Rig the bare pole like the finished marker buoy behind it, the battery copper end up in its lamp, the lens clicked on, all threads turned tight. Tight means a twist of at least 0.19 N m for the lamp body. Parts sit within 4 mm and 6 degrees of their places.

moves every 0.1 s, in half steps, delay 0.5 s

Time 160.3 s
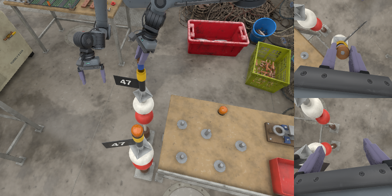C559 R432677380505590458400501490094e431672478 L492651393466593484457500590032e586571394

L500526500
L500530500
L500532500
L499532497
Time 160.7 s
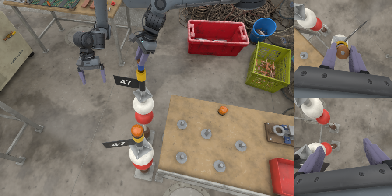C559 R432677380505590458400501490094e431672478 L492653393466593484457500590032e586572393

L500530500
L500526500
L500516500
L500504500
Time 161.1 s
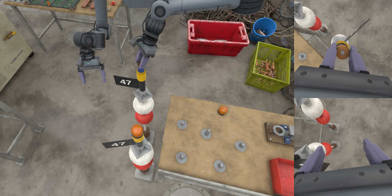C559 R433677380505590458400501490094e431672478 L492659393466593484457500590032e586576393

hold
hold
L502502501501500498530
hold
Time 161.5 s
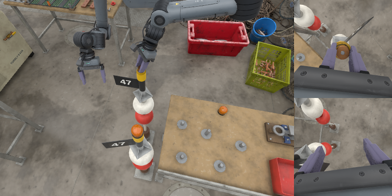C559 R433677380505590458400501490094e431672478 L492665393466593484457500590032e585580392

hold
hold
hold
hold
hold
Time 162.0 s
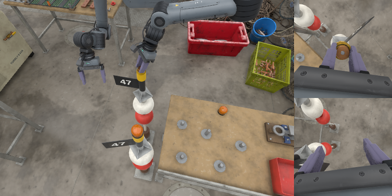C559 R432677380505590458400501490094e431672478 L492666393466593484457500590032e585581392

hold
L503488502
L511470504
L529452499500500500518
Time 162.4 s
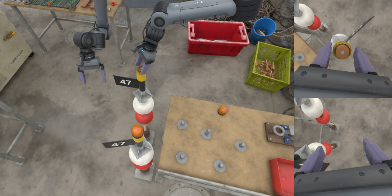C559 R433677380505590458400501490094e431672478 L492666393467593484457500590061e585581392

L549440485501498498500
L570450470502496497500e575462527
L584476457503496495500e577482530
L592506455504494493500e579498531
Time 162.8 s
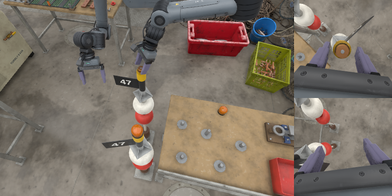C559 R432677380505590458400501490094e431672478 L493664393467593484457500590062e586580392

L593524463504492493500
L592538471504492493500
L591550478504492493500
L590556482502492492500
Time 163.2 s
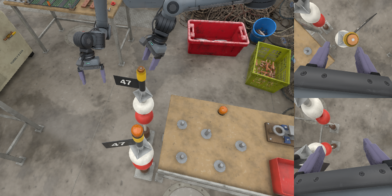C559 R433677380505590457400501490094e431672478 L505653389468593484455500589067e597573396

L588558485502494492500
L585560486505494491500
L585562486505492491500e541522529
L585562486504492493500e537524532
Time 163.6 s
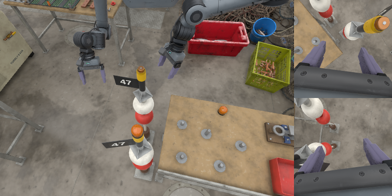C559 R433677380505590457400501490094e431672478 L526659382474595486451499587080e613575404

Re498504499 L584562488504494493500e535524531
L583562490504494493500e530524528
L585560486501492494500e526520527
L586566489504492493500
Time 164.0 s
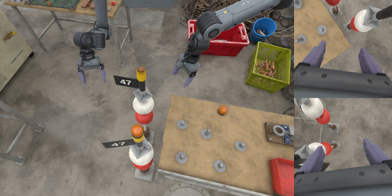C559 R433677380505590458400501490094e431672478 L545672379480597488446499584080e624582411

L583562490504494493500
L583560487503494495500
L584564488503492495500
L583562490504492493500
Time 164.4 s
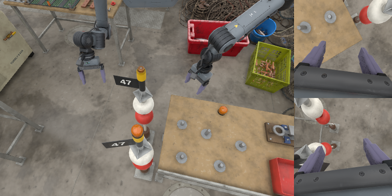C559 R432677380505590457400501490094e432672478 L564686377485598490442499581080e631587418

L583562490504494493500
L584562488504494493500
L583562490504494493500e492518493
L583564490504494493500
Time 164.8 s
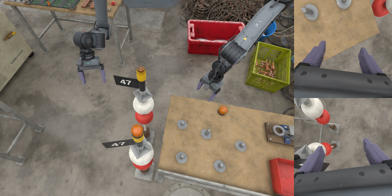C559 R433677380505590457400501490094e431672478 L583700375490599493437499578080e636592423

L582562489503492495500
L572554492503494495500
L557542495503496495500
L534526495
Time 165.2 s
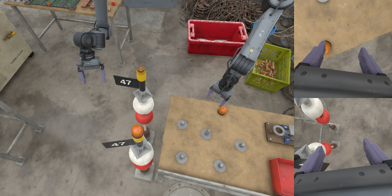C559 R433677380505590458400501490094e431672478 L602714373495600496434499575080e636597424

L514510497500498500500
hold
hold
hold
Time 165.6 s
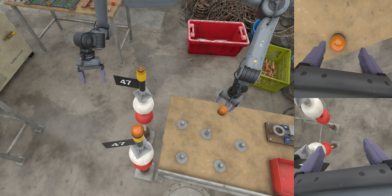C559 R433677380505590458400501490094e431672478 L619727371499600499430500572080e633603422

hold
L500516500
L500534500501500498500
L500546500
L500550500
